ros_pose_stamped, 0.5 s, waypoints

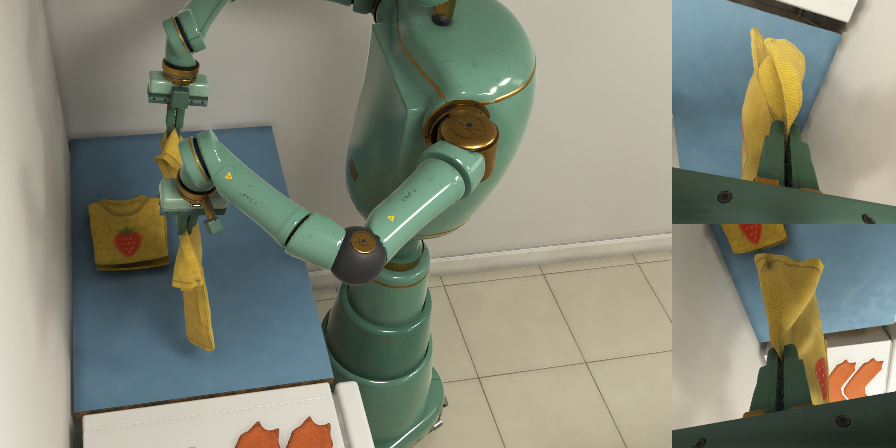R 514 -41 484, 15 19 -97, -99 2 -15, 3. L 516 214 483, 16 -18 -97, 99 3 16, 3. Base. Camera 578 1247 1620, -22 -65 -73, -97 21 10
right_pose: {position: {x: 0.5136, y: -0.0413, z: 0.4838}, orientation: {x: -0.700, y: 0.704, z: 0.013, w: 0.123}}
right_gripper: {position: 0.0029}
left_pose: {position: {x: 0.5161, y: 0.2138, z: 0.4827}, orientation: {x: 0.695, y: 0.708, z: -0.009, w: 0.124}}
left_gripper: {position: 0.0027}
base: {forward: 0.0000, left: 0.0000, turn_left: 0.000}

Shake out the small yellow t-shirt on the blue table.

right_pose: {position: {x: 0.5995, y: -0.0513, z: 0.4454}, orientation: {x: -0.688, y: 0.701, z: -0.050, w: 0.184}}
right_gripper: {position: 0.0054}
left_pose: {position: {x: 0.6021, y: 0.2048, z: 0.4444}, orientation: {x: 0.681, y: 0.708, z: 0.057, w: 0.179}}
left_gripper: {position: 0.0000}
base: {forward: -0.0005, left: -0.0004, turn_left: 0.000}
